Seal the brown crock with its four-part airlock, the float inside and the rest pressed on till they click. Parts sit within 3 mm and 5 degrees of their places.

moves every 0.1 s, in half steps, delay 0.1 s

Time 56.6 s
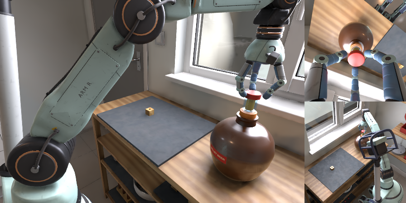C525 R576553374500600500434500575057t500465646i532519647m467518646e493505354

hold
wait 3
R500484500t500487500i510506500m490506500
R500466500t500476500i521512500m479512500
R496442499t500467500i529517500m471517500
R485426496t500473501i527516500m473516500
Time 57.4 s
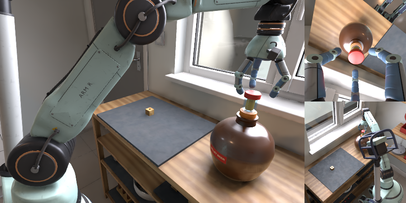C525 R576550374500600500434500575086t500448647i544525647m456525647e494505354

R463426491i517510499m483510499
R437438484t500491499
R419456478
R410474477t500498499
R410488477
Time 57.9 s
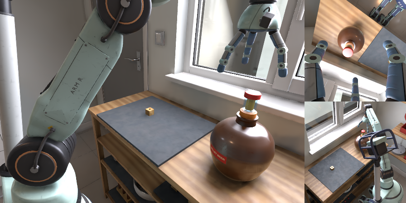C525 R564533371500600501434500575142t500418647i571541647m430541647e483498352

R415496478
R435498484
R456500489
R475500493
R487500496
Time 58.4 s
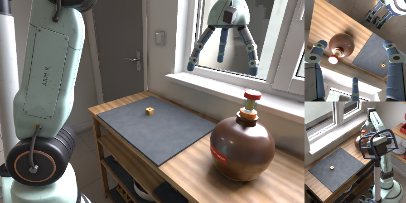C525 R544531366500600501434500575142t500418646i571541647m430541647e461488349

R496500499
hold
R500500500
hold
hold
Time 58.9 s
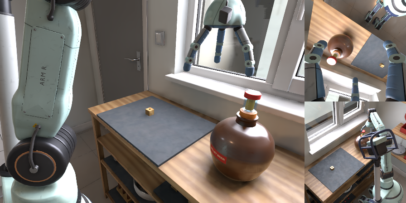C525 R542531366500600500434500575142t500418646i571541647m430541647e459487348

hold
hold
hold
hold
hold
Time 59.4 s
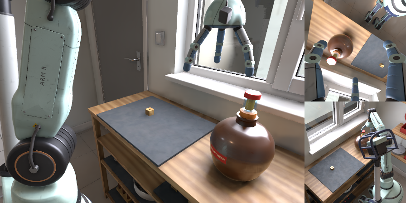C525 R542531366500600500434500575142t500418646i571541647m430541647e459487348

done
